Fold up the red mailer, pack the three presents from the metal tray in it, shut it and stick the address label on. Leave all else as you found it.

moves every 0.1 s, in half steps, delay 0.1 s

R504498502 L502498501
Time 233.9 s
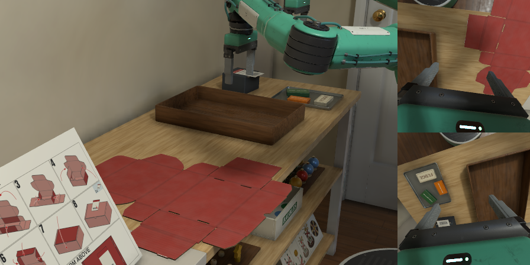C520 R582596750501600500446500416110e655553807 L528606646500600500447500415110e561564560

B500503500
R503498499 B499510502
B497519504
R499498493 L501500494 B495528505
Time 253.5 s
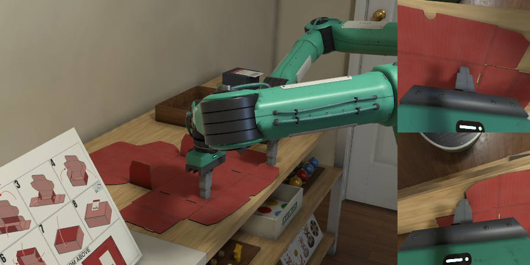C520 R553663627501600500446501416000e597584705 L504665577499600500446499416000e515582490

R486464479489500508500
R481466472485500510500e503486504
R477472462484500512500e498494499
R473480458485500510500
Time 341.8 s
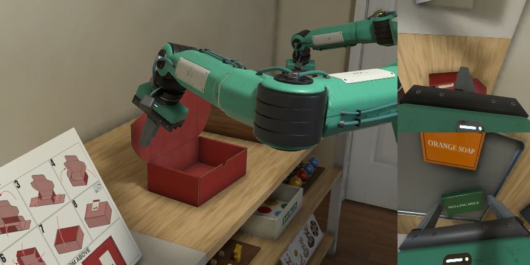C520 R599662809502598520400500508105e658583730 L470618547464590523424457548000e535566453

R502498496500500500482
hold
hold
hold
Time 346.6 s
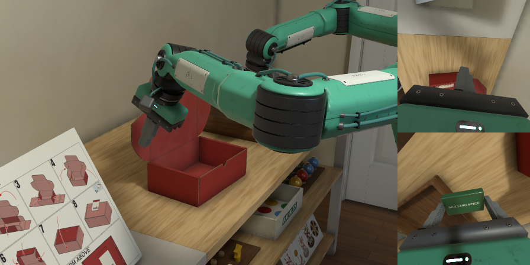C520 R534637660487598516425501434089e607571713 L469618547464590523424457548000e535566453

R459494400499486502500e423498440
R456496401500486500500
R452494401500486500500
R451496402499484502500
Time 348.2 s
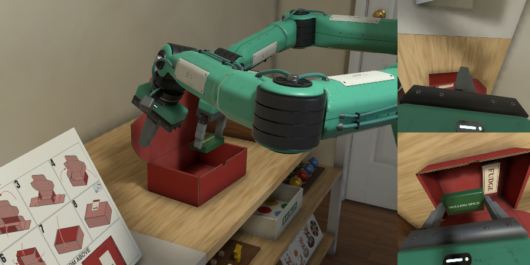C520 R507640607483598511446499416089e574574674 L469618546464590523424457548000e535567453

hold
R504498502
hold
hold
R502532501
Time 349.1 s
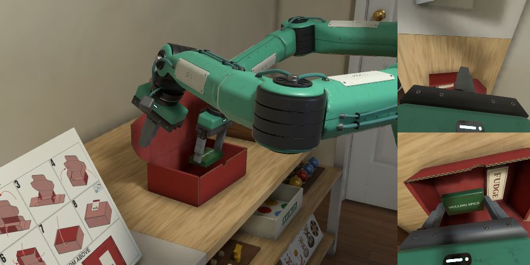C520 R507654607483598511446500416089e573583673 L469618547464590523424457548000e535567453

R504538502
R502522501
R502512501
hold
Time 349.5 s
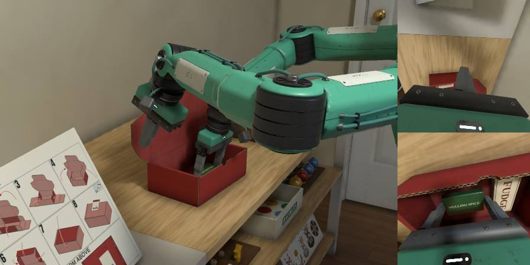C520 R507662607482598511446499416089e573587672 L470618547464590523424457548000e535567453

R504500502500500500509
hold
hold
hold
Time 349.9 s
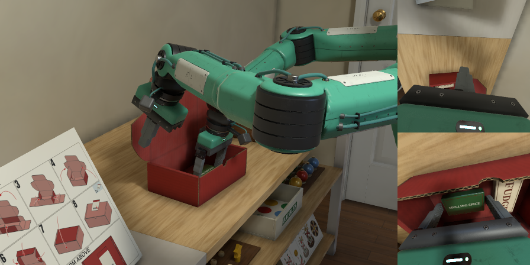C520 R507663607483598511446500416098e574587672 L469618547464590523424457548000e535567453

hold
R503452499500508500500
R504406502498518499500
R510394510496520500500
R520410522496518500500
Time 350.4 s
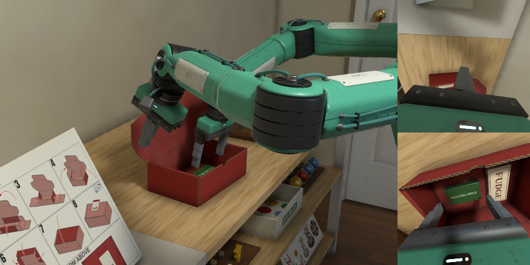C520 R508648608484598511437499422098e574579674 L469618546464590523424457548000e535567453

R533430548498518499500
R547454569498520499500
R554476584496520498500
R558490591496520498500
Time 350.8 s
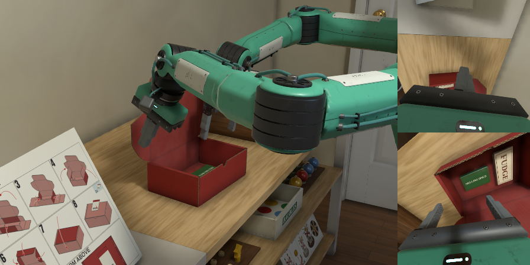C520 R516637622486598511427497432098e582573688 L470618547464590523424457548000e535567453

R559496592496520498500
R559498592496518498496
R559500592498518499500
R557500592498520499500
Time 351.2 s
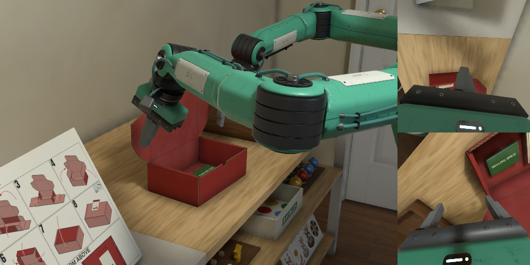C520 R529637642488599511417496444094e597573706 L470618547464590523424457548000e535567453

R557500592496520498500
R558500593496520498500
R558500593498518499500
R556500594498518499500
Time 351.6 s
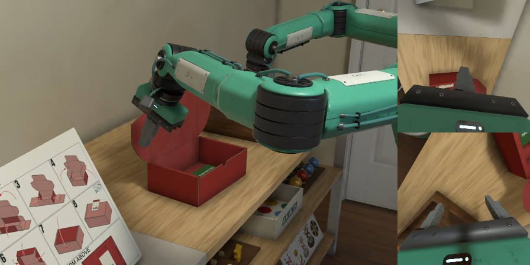C520 R541637663491599510410496457094e616574719 L470618547464590523424457548000e535567453

R552500597496520498500e585498540
R549502595496520498500e582496533
R548504597498518499500
R548504599498518499500
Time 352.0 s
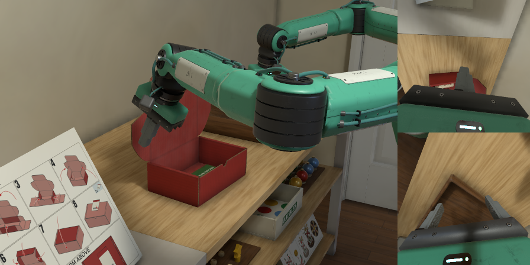C520 R552638684493599509405496470094e635574727 L470618547464590523424457548000e535566453

R547502598496520498500
R548502597496520498500
R548502597498520499500
R548502597498518499500
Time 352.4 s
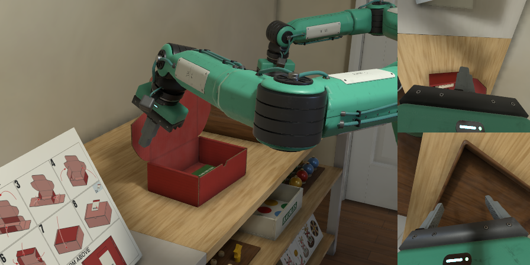C520 R562638706495600507401496485094e653575730 L470618547464590523424457548000e535566453

R548502597498518499500e559496505
R546502596498520499500e554494502
R545502597498520499500e546500500
R548502597496520498500e544502499
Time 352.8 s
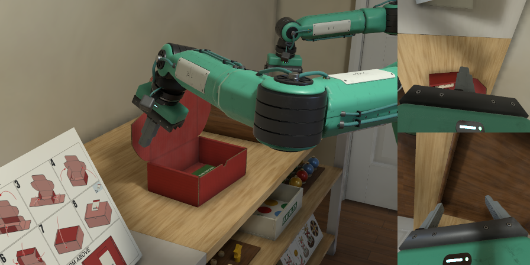C520 R571639727497600506400497500094e666574731 L470618547464590523424457548000e535566453

R548502597496520498500e539498499
R546502596498518499500
R545502593498518499500
R547502594498520499500
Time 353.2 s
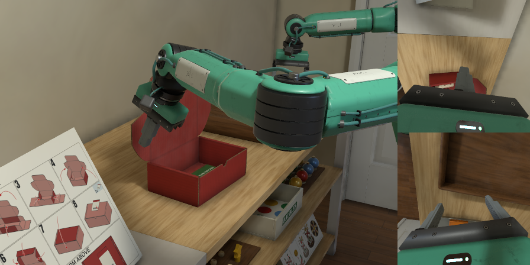C520 R581640749498600503401498515094e674574730 L470618547464590523424457548000e535566453

R548502597498520499500
R546502596498518499500
R545502593498518499500
R544508590498520499500
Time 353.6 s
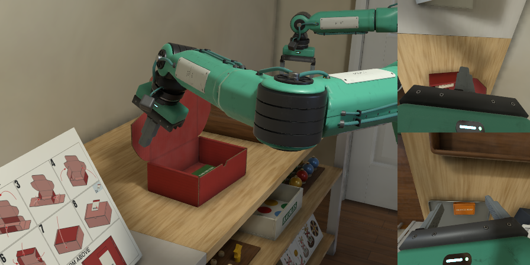C520 R591641770500600501404499529094e676575730 L470618547464590523424457548000e535566453

R535528569498520499500
R524544547498518499500
R511532522500510500500
R503510504
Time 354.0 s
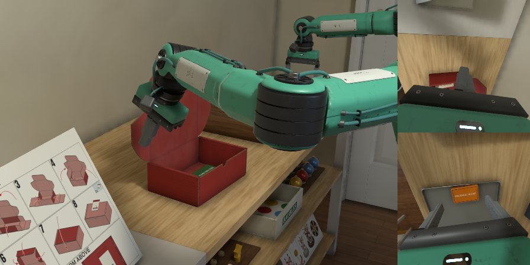C520 R597649782500600499409500541094e673577730 L470618547464590523424457548000e535566453

hold
hold
hold
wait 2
R499496497
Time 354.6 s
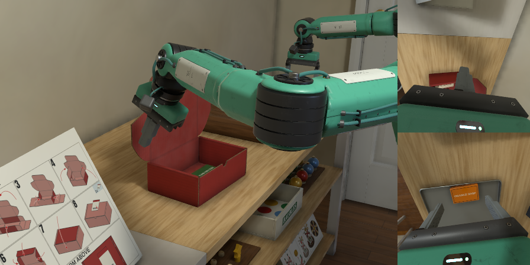C520 R597649782500600500409500541094e673577730 L470618547464590523424457548000e535566453

hold
hold
hold
R498530499e483502502
R496560500
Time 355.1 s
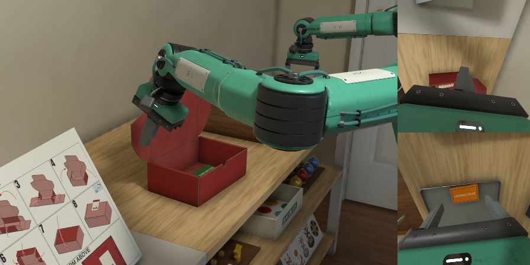C520 R596649782500600500409500541094e672577731 L470618547464590523424457548000e535566453

R497560501
R501550498500502500500
R501532498
R501518498
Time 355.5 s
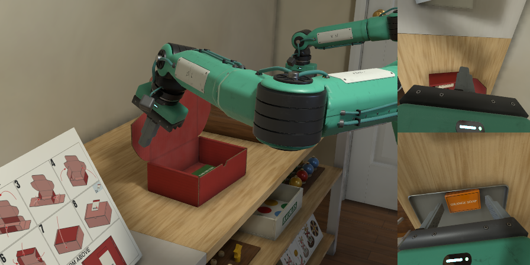C520 R596662782500600500409500541094e669580731 L470618547464590523424457548000e535566453

R501508498
hold
hold
R501496498500500500483
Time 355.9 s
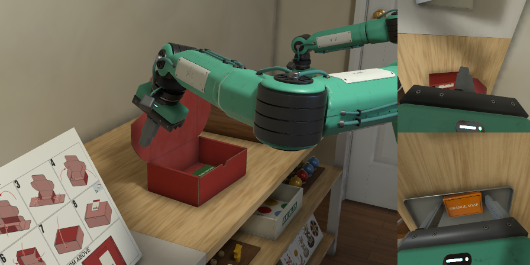C520 R596664782500600500409500541094e668581731 L470618547464590523424457548000e535566453

hold
hold
R501496498502500501497
hold
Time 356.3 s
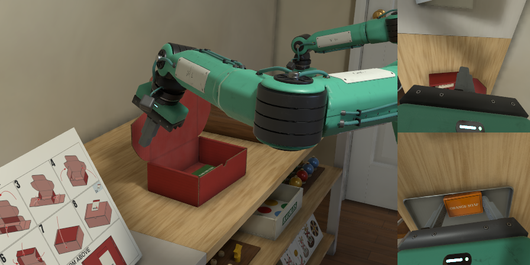C520 R596664782500600500409500541079e669581730 L470618547464590523424457548000e535566453

hold
hold
R501470498
R502442496500498500500
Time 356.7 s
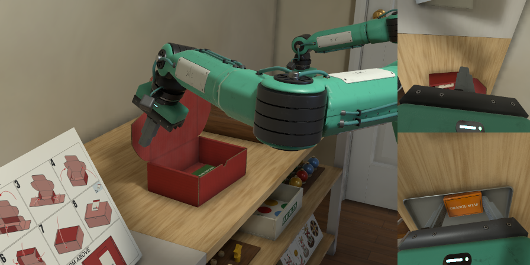C520 R596662782500600500409500541079e669580730 L470618547464590523424457548000e535566453

R500422488500492500500
R494418478500484500500
R479436455500480500500
R469464428498480499500
